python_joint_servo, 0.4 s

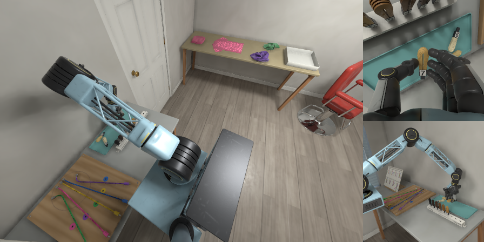R joints -3 61 -29 89 -124 -56 52, 759 -124 84, -2 32 -95, 30 90 30, 20, tips 0 -24 176, 30 19 178, 0 20 178, -30 20 178. Torso joints 698. Base. Camera -25 141 968, 28 -50 -82, -87 -49 0
arm.servo_j([-0.044, 1.071, -0.508, 1.554, -2.165, -0.978, 0.899])
arm.gripper.move(0.020)
arm.move_thumb(0.000, -0.024, 0.176)
arm.move_index(0.030, 0.019, 0.178)
arm.move_middle(0.000, 0.020, 0.178)
arm.move_ring(-0.030, 0.020, 0.178)
torso.move(0.698)
base.move(0.000, 0.000, 0.000)

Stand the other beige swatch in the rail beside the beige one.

arm.servo_j([0.166, 1.046, -0.432, 1.586, -2.017, -1.177, 1.013])
arm.gripper.move(0.005)
arm.move_thumb(0.000, -0.018, 0.173)
arm.move_index(0.030, 0.016, 0.177)
arm.move_middle(0.000, 0.016, 0.177)
arm.move_ring(-0.030, 0.019, 0.177)
torso.move(0.697)
